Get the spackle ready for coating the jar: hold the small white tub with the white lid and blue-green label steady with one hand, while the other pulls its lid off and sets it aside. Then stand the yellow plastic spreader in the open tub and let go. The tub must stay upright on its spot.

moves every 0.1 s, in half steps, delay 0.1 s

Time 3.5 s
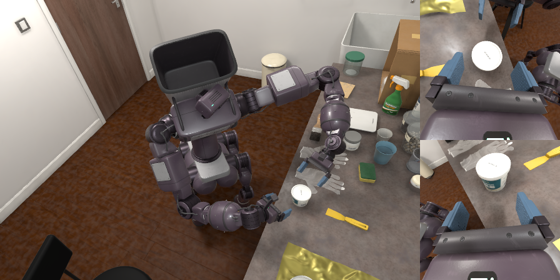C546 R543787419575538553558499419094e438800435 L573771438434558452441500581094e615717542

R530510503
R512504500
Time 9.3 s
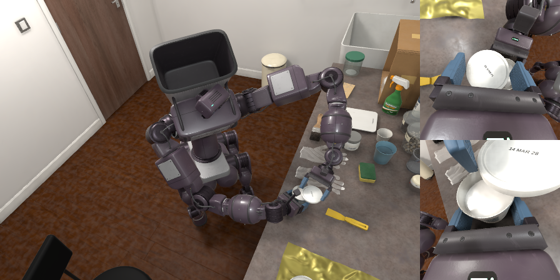C546 R564798430575539554559500419075e453797443 L575778418445557439426500567088e610704519

L555526407500458498500
L534534398500460498500
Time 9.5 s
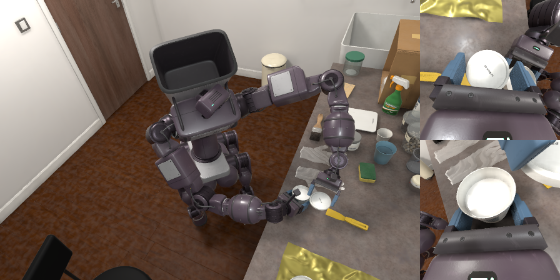C546 R564798430575539554559500419075e453797442 L581780409454557432417500556088e609704512

L517542391500460498500
L507546390498462498500
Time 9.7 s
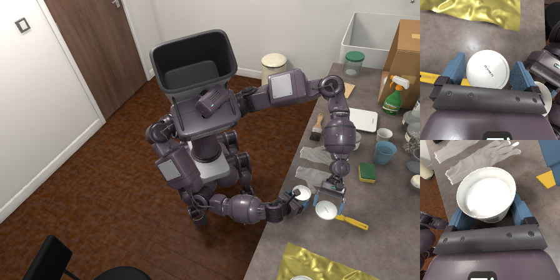C546 R564798430575539554559501419075e453797442 L583784398463558427411500545088e607707503

L504550397500464498500
L504552410500470498500
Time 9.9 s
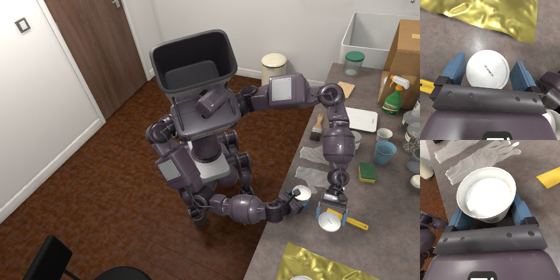C546 R564798430575539554559500419075e453797442 L583789388473558423406500533088e604713495

L504546434500480500500
L504544460498488500500
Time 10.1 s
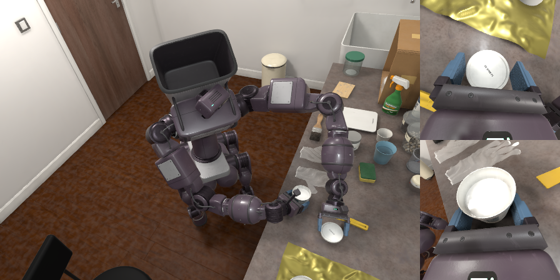C546 R564798430575539554559500419075e453797442 L583794380479558421403500526088e602718489

L505530483
R500500500500500500519 L501520494500498500510
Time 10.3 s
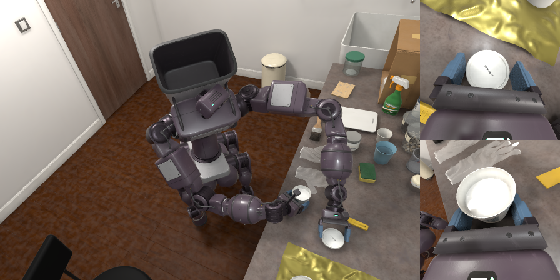C546 R564798430575539554559500419075e453797442 L584797378481557420403500524088e601722487

L500506498500500500500
hold
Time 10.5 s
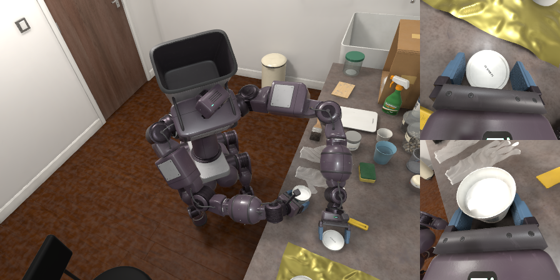C546 R564798430575539554559500419075e453797442 L584798378481558421403500524088e601723487

hold
hold
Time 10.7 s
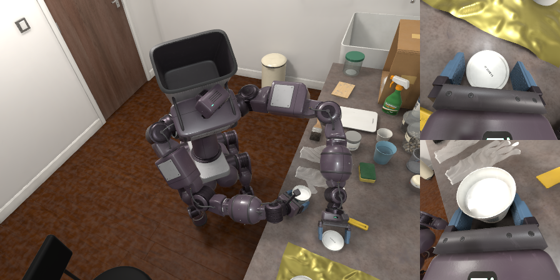C546 R564798430575539554559500419086e453797442 L584798378481557421403500524094e601723487

hold
hold
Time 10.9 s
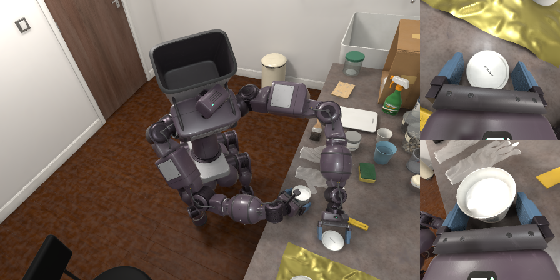C546 R564798430575539554559501419094e453797442 L584798378481558421403500524094e601723487

hold
R494494497 L500492500
R487486492 L502480502
R474466482 L503460507500498500500
